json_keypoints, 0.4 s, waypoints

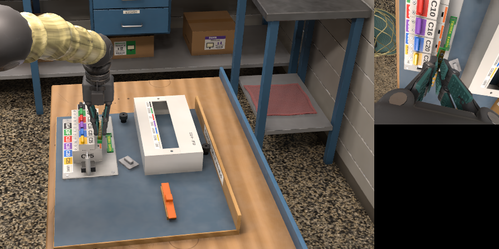R 699 -158 139, -1 -1 -100, 92 -39 0, 8. Camera 260 -1454 1050, 40 73 -55, 89 -46 4
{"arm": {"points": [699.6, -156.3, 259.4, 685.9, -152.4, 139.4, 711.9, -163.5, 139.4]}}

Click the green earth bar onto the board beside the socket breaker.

{"arm": {"points": [746.5, -98.1, 205.0, 737.4, -96.2, 84.9, 756.4, -102.3, 85.0]}}
